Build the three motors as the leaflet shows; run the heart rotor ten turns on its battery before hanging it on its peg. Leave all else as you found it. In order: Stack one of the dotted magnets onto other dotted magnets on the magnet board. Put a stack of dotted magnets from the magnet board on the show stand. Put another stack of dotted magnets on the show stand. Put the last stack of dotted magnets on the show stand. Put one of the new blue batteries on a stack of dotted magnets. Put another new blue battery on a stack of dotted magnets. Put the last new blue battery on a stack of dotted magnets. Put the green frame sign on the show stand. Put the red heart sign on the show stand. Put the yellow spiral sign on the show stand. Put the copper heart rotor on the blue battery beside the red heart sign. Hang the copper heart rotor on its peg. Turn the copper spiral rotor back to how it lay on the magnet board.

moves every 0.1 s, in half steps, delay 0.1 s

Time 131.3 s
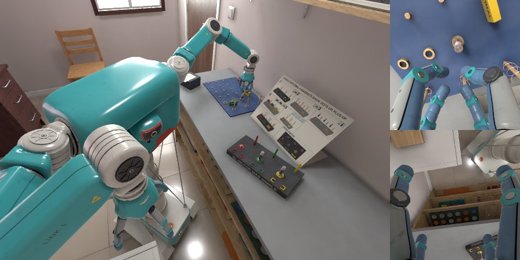C545 R474608288500600500553500585126t500427623i572500623m500572623r428500623e422580246 L586662511500600500572500570026t500520623i520500624m500481624r481500624e522573503

L506514528
L500504511502500499500
hold
L500498500
hold
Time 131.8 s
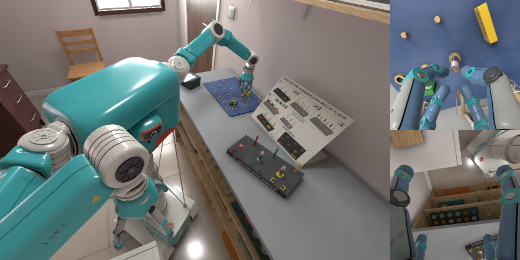C545 R474608288499600500553500585126t500427623i572500623m500572623r428500623e422580246 L587665516500600500572500570026t500520623i520500624m500481624r481500624e526576502

hold
hold
hold
L497500499
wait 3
L499510503
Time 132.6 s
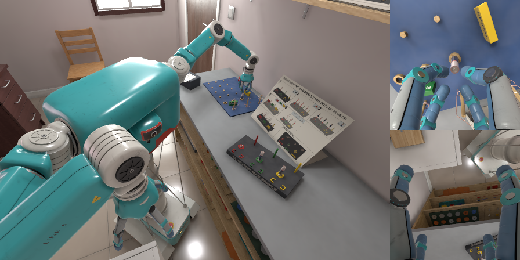C545 R474608288499600500553500585126t500427623i572500623m500572623r428500623e422580246 L587665516500600500572500570026t500520623i520500624m500481624r481500624e526576502

L499522504
L499528504
L499528503
L498524501
L500520500
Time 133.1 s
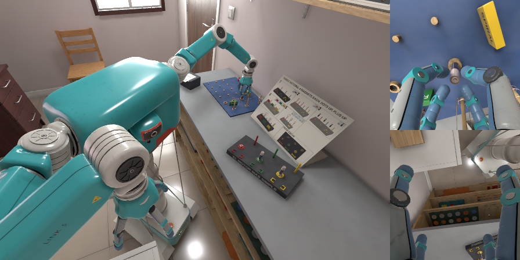C545 R474608288499600500553500585126t500427623i572500623m500572623r428500623e422580246 L587672516500600500572500570026t500520623i520500624m500481624r481500624e529579501

L500510500
hold
hold
L498498501t500494500i494500500m500506500r506500500
hold
Lt500494499i493500499m500506499r506500499
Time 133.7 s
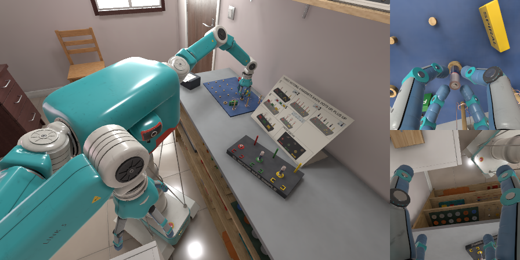C545 R474608288499600500553500585126t500427623i572500623m500572623r428500623e422580246 L587674516500600500572500570024t500519624i519500624m500481624r481500624e530580500

Lt500494499i493500499m500507499r507500499
Lt500495500i494500500m500506500r506500500
Lt500497500i494500500m500503500r505500500
Lt500498498i495500497m500505497r505500497
Lt500496497i492500495m500508495r507500495
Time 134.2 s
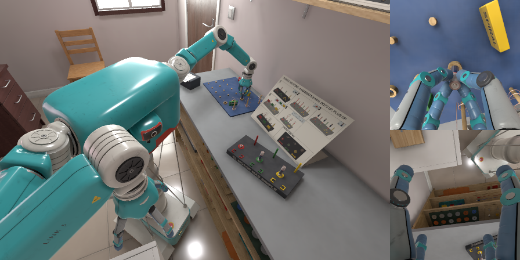C545 R474608288499600500553500585126t500427623i572500623m500572623r428500623e422580246 L587674516500600500572500570011t500512624i512500625m500488625r488500625e530580500

Li493500495
Lm500506496
hold
Lm500506497
hold
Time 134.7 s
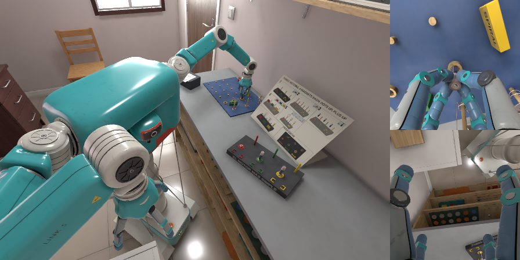C545 R474608288499600500553500585126t500427623i572500623m500572623r428500623e422580246 L587674516500600500572500570010t500512623i512500623m500488623r488500623e530580500

hold
hold
L500496500
hold
hold
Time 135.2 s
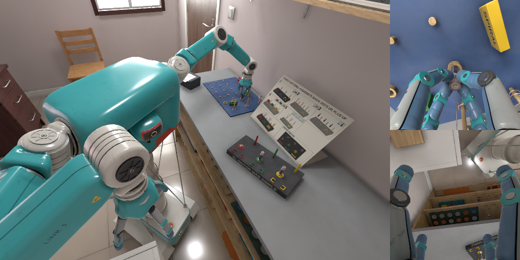C545 R474608288499600500553500585126t500427623i572500623m500572623r428500623e422580246 L587674516500600500572500570011t500512623i512500623m500488623r488500623e530580500

hold
hold
hold
L500484500
L499468498
L496456489
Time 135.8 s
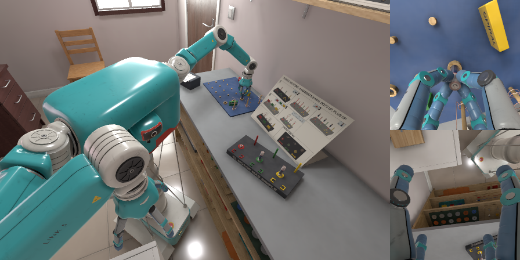C545 R474608288499600500553500585126t500427623i572500623m500572623r428500623e422580246 L587673516500600500572500570011t500512623i512500623m500488623r488500623e529579500

L492446477
L487432462
L483424445
L478434425
L472456410
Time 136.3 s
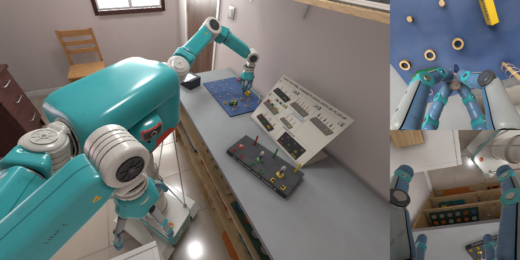C545 R474608288499600500553500585126t500427623i572500623m500572623r428500623e422580246 L584657508501600501572499570011t500512623i512500623m500488623r488500623e520571504

L469478401
L468492397498500501500
L468498397
L468500399
L472514410
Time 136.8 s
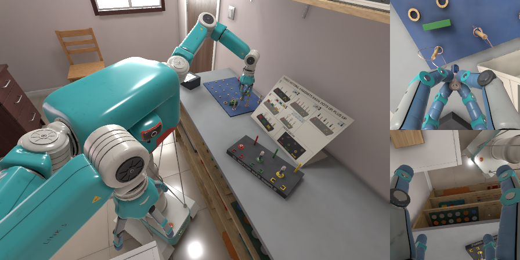C545 R474608288499600500553500585126t500427623i572500623m500572623r428500623e422580246 L576652481501600501572499570011t500512623i512500623m500488623r488500623e516568505

L477526430
L484528455
L491522475498500501500
L494522483
L495522479
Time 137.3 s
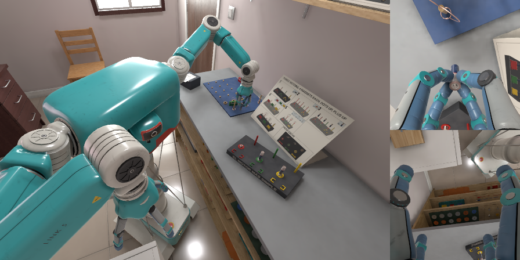C545 R474608288499600500553500585126t500427623i572500623m500572623r428500623e422580246 L571658464500600500572500570011t500512623i512500623m500488623r488500623e521571503

L492522452
L486518424
L486504405
L487492396e552518462
L486486395e557518452
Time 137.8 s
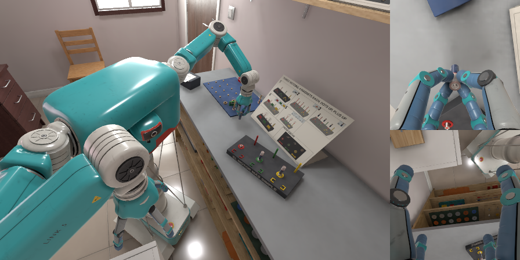C545 R474608288499600500553500585126t500427623i572500623m500572623r428500623e422580246 L569663448500600500572500570011t500512623i512500623m500488623r488500623e531576498

L485484393
L484488393
L486488395
L487486398
L487488409
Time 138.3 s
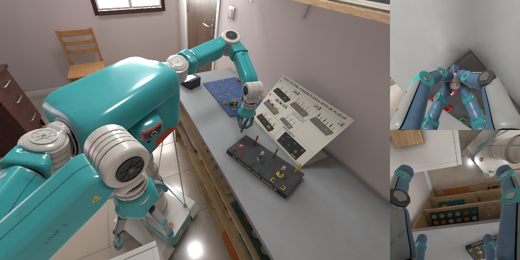C545 R474608288499600500553500585126t500427623i572500623m500572623r428500623e422580246 L566660418500600500572499570011t500512623i512500623m500488623r488500623e547582483

L489490434
L494492458
L495496480
hold
hold
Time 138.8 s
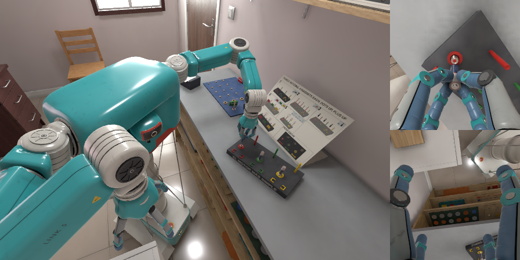C545 R474608288499600500553500585126t500427623i572500623m500572623r428500623e422580246 L564658402500600500572500570011t500512623i512500623m500488623r488500623e554585470

hold
hold
L498504501e502496493
L498512501
L500512500
L499512503
